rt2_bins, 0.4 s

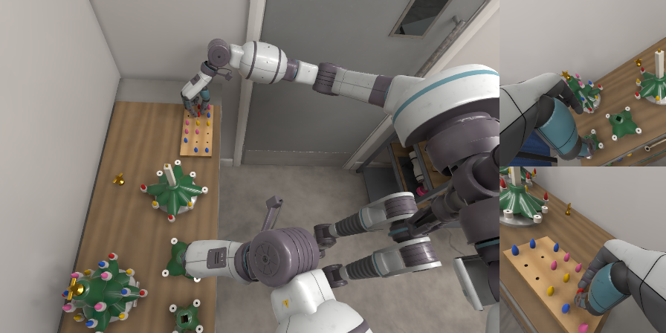R 643 -557 55, -7 19 -98, 95 30 0, 0, tips 21 43 153, 25 71 155, 8 53 89. L 621 83 335, 0 0 -100, -100 9 0, 35, tips 22 -20 153, 22 -96 154, 8 -55 93. Base. Camera 614 178 995, -14 -44 -88, -99 12 10

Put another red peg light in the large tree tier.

0 129 142 159 128 128 132 254 128 128 128 128 128 128 128 128 125 128 128 128 128 128 128 179 128 128 128 128 128 128 128 128 128 128 128 128
